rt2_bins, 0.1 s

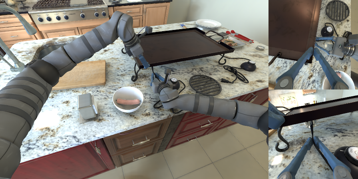R 687 -48 33, 93 24 -27, 25 -97 1, 5. L 655 11 132, 25 -43 -87, -91 -41 -6, 2. Camera 100 10 512, 69 8 -72, 12 -99 0

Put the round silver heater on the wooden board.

0 128 128 128 129 129 127 254 128 128 128 128 128 128 255
